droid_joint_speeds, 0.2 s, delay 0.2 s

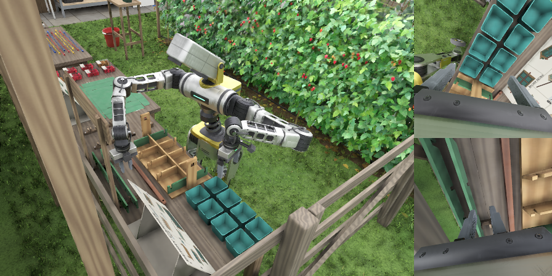R joints 96 20 -108 77 -81 76 -23, 512 -90 115, -1 0 -100, -98 21 1, 28. L joints 106 87 -86 132 104 -104 -38, 290 330 246, 0 0 -100, 100 10 0, 110. Torso joints 466. Base. Camera 1059 843 1105, -61 -50 -61, -66 75 4

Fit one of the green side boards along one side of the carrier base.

[-0.10, -0.08, -0.01, -0.21, -0.01, -0.04, -0.12, 0.75, 0.00, 0.00, 0.00, -0.01, 0.00, 0.00, 0.00, 0.00, 0.000, 0.000, 0.000, 0.00]
